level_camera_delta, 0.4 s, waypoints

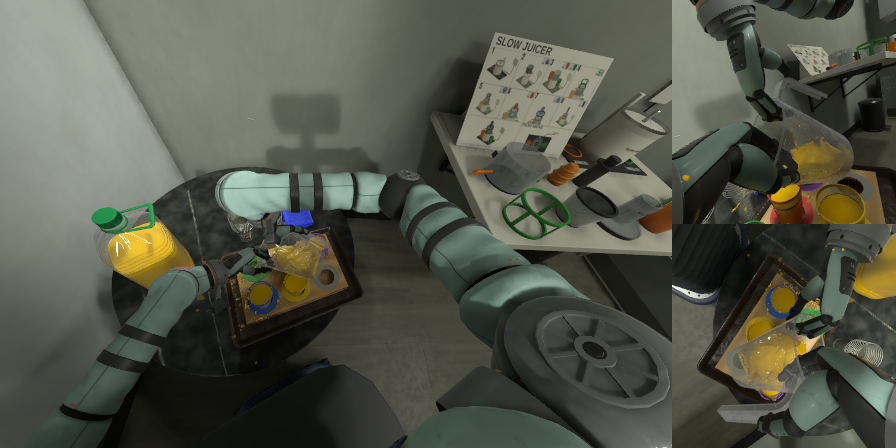R -13 496 278, 83 52 19, -53 85 1, 45, tips 12 11 105, 17 68 105, 3 69 105. L -81 578 226, 67 74 7, -31 36 -88, 0, tips 14 -35 104, 18 -44 105, 2 -46 104. Base. Head -29 39. Camera 1171, 14 83 54, 99 -17 0

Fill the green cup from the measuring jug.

R519490499501500524485t503532492i499479496m500488498 L505475500500501524500t505471484i498517491m502509495 B500500500 E501500
